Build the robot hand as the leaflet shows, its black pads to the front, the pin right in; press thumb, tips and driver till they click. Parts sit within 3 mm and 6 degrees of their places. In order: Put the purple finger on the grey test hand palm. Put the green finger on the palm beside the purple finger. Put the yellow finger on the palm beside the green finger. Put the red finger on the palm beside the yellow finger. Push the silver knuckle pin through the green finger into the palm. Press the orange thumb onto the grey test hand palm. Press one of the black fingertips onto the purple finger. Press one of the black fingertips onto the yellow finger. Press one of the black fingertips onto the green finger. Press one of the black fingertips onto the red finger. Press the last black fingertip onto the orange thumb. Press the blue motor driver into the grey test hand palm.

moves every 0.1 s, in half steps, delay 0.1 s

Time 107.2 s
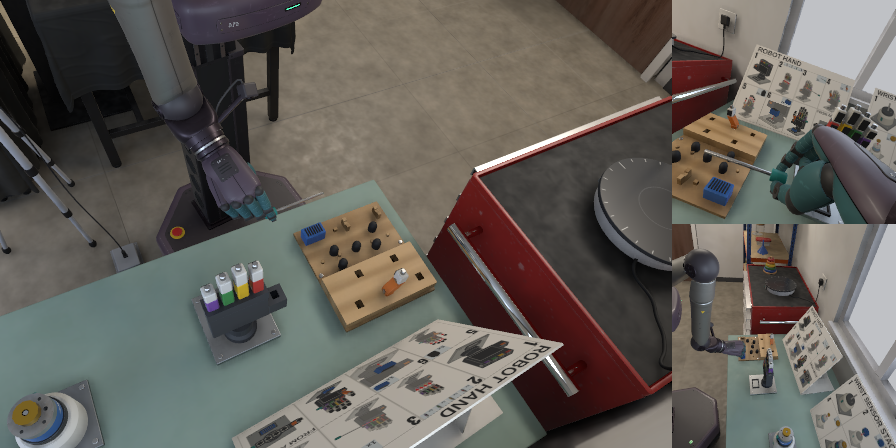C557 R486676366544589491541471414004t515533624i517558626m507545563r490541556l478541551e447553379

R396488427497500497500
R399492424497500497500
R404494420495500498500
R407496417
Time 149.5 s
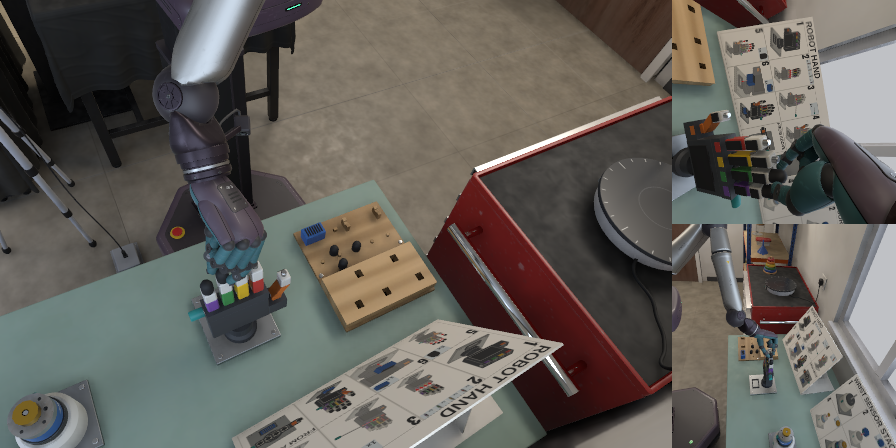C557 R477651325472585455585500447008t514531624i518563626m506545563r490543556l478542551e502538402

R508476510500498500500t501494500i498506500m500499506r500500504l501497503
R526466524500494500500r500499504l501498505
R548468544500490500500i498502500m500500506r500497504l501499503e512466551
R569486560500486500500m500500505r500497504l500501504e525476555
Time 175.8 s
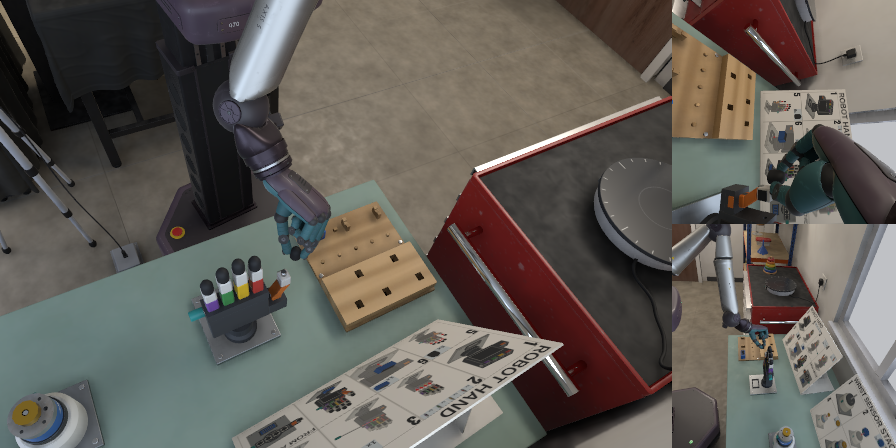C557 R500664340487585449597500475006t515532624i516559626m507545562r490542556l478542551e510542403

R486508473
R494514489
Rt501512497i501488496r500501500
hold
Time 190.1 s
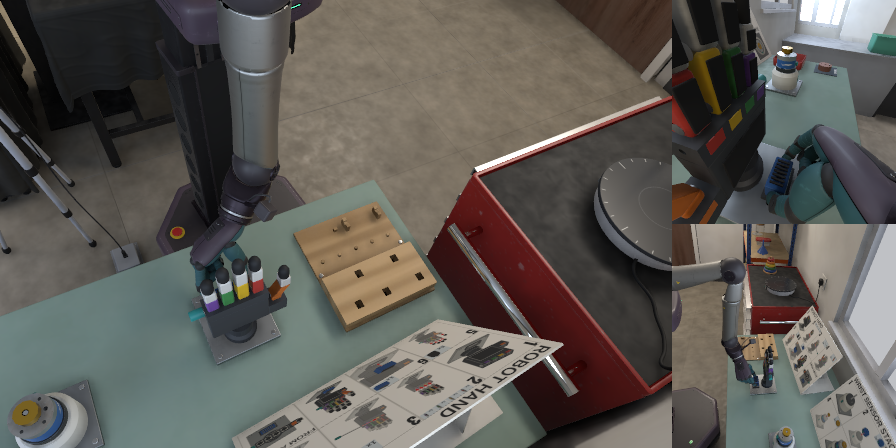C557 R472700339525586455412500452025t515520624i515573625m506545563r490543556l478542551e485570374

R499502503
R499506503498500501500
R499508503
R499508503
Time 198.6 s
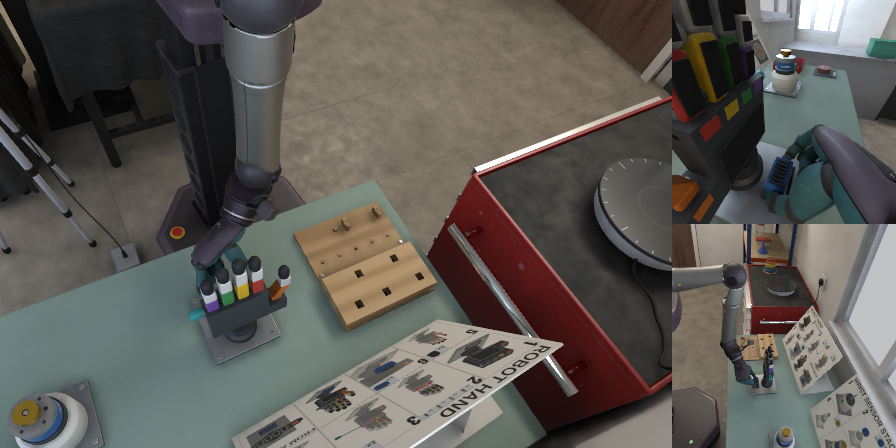C557 R472702339524584451412497452025t516520624i515573625m506545563r490543556l478542551e486575373

hold
hold
hold
R499500503
Rt499518496i503482496
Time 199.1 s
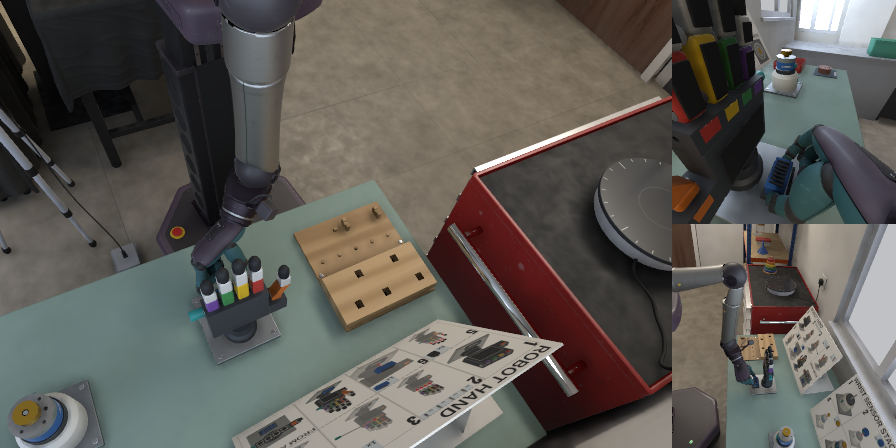C557 R472702339523584451412497452025t515520624i515573625m506545563r490543556l478542551e486575373

R499506503t499520495i503480495
R498512501
R498516501i502479495
R499518503
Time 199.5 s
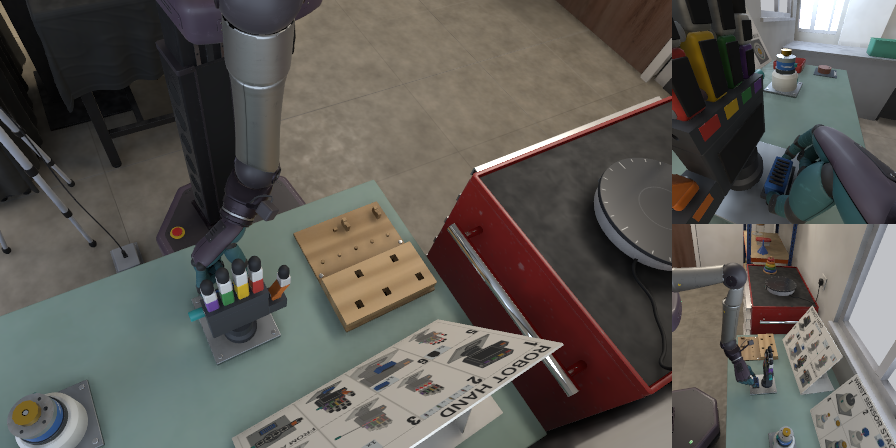C557 R472703339523583450412496453024t516520624i515573625m506545563r490543556l478542551e486576373

R499518503
R501518502t500521496i502480495
R500518500
R500516500
R500508500
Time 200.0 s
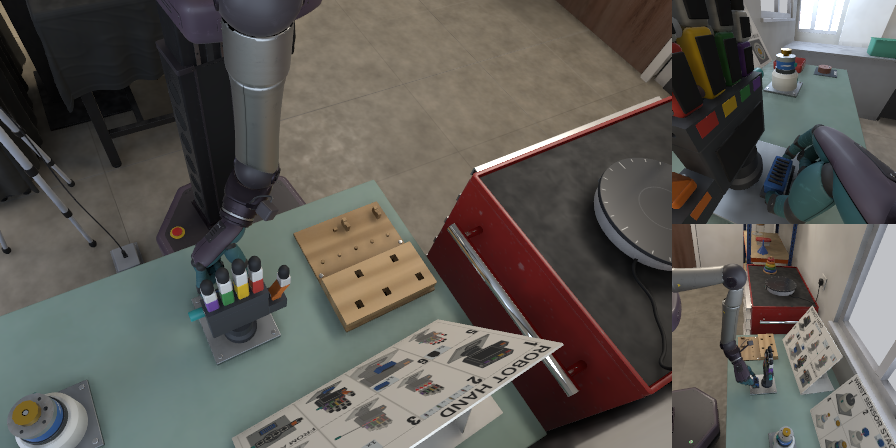C557 R472703339524583450412496452024t517520624i515573625m506545563r490543556l478542551e486576373

R500498500
R500498500
hold
hold
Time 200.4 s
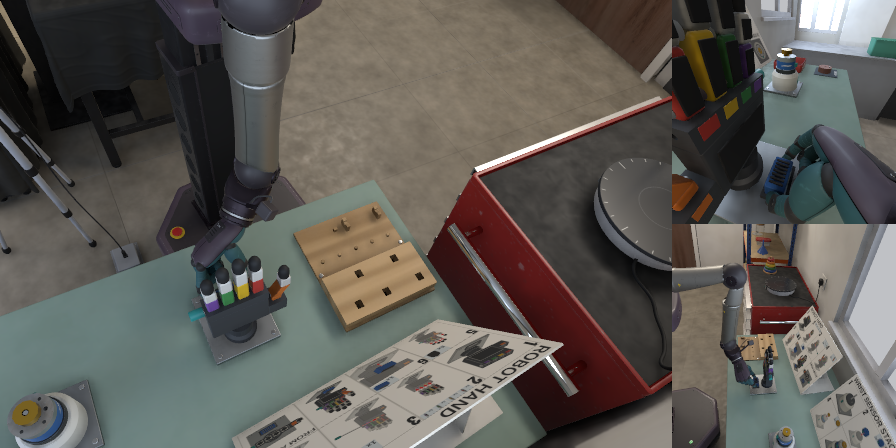C557 R472703339524584451412497452025t516520624i515573625m506545563r490543556l478542551e486575373

R499500503t501516497i502485497
Rt501505499i501495499
R500498500t500499500i500501500
R499496503t500497500i500503500
R495484510t500495500i500504500
R490466519t499494500i500506500m500499505r500498504l501498502
R482440532m500498507r500499503l500499503
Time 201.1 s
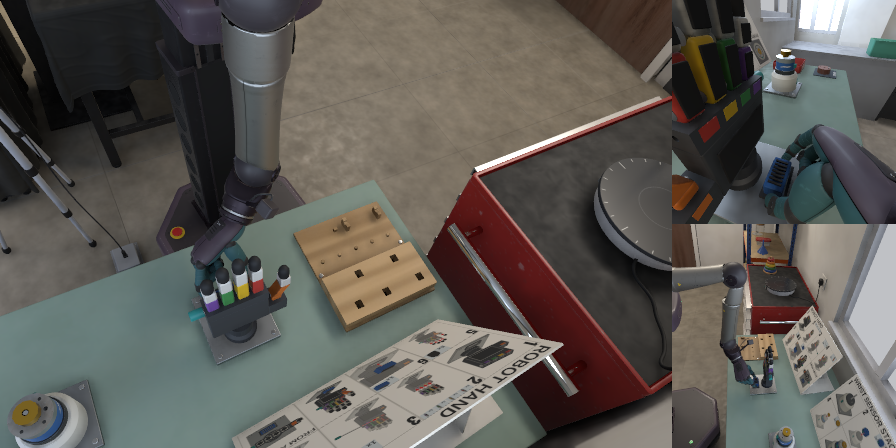C557 R471700340523584451412496452032t516515624i515578625m506545563r490543556l478541552e486573374

R477422542t499498500i500503500m500499508r500498507l501498506
R476408550m500500506r500500504
R474404550m500500505r500499503l500500503
R475406548r500500502l500500502
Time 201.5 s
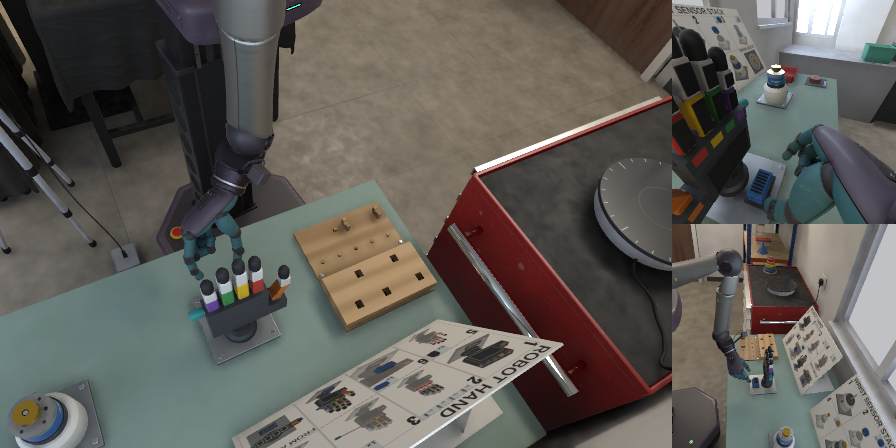C557 R467685348523584451412496453035t515513624i515581625m506544572r490541562l478539557e483558378

R476416545r500500502
R482434537r500500502
R486452526r500500502l501500501
R492472514
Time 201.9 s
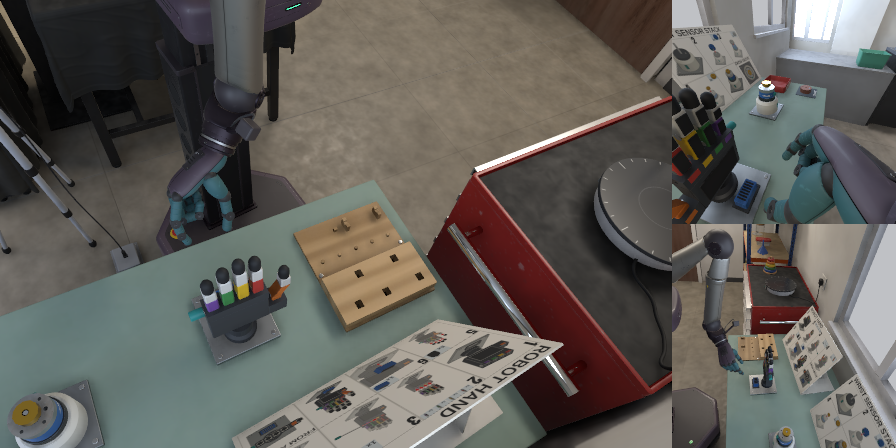C557 R464672355523584451412496453034t515513624i515581625m506544574r490541565l478539559e480545385

Rr500499501
Rr500499501
hold
hold
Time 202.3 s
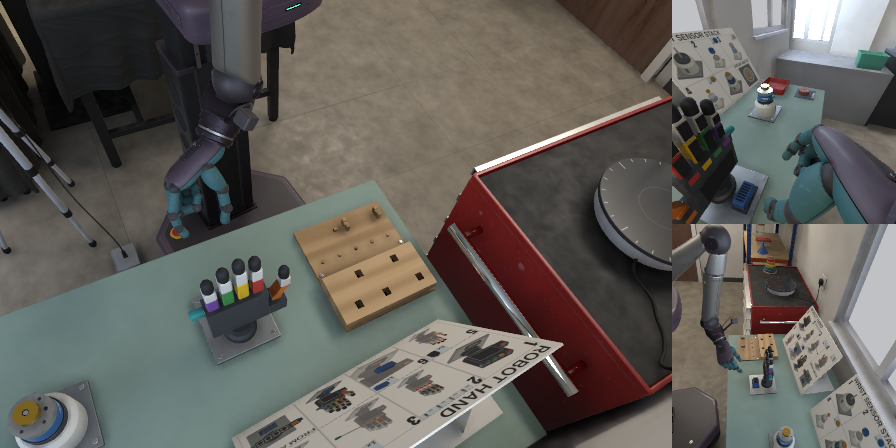C557 R463670355523584451412496453034t515513624i515581625m506544574r490540566l479539559e480544386

hold
hold
hold
hold
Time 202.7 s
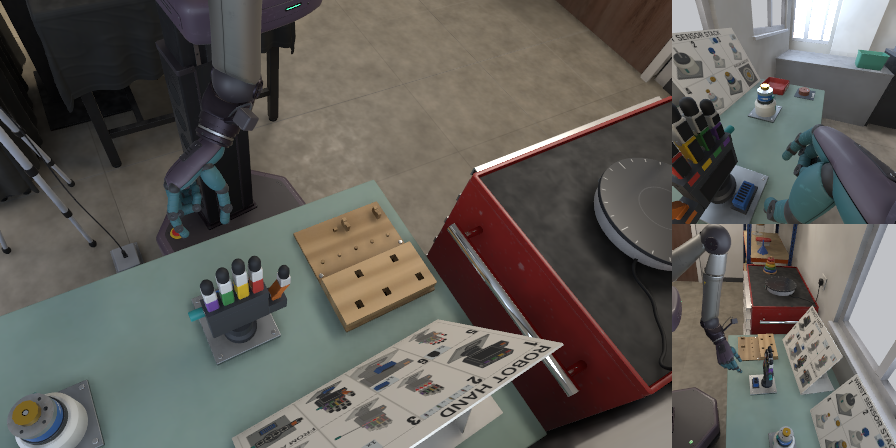C557 R463670355523584451412496453034t515513624i515581625m506544574r490540566l479539559e480544386

hold
hold
hold
hold
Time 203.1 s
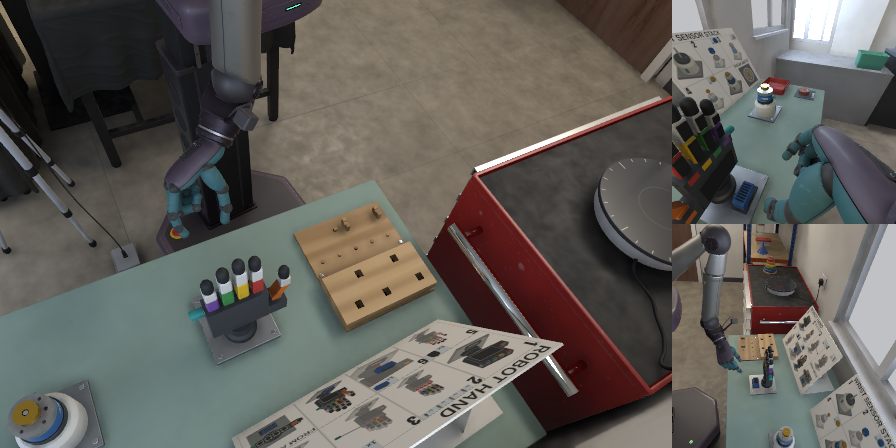C557 R463670355523584451412496453034t515513624i515581625m506544574r490540566l479539559e480544386

done
